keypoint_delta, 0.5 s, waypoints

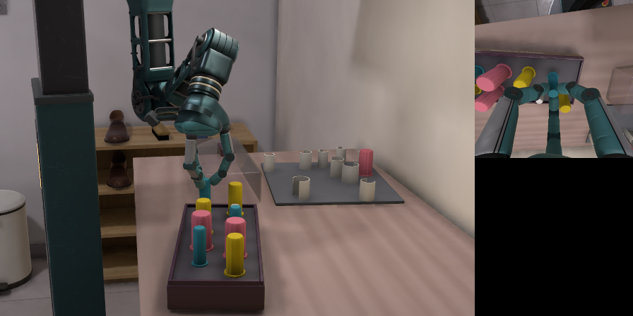R -58 367 1085, 4 100 2, 44 -4 90, 15, tips 0 -17 152, 13 8 153, -14 8 152. Base. Camera 1279, 0 29 96, 100 -1 0

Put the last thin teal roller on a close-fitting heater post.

R500526501507499512494500485t500511494i487490492m512491493 B500500500
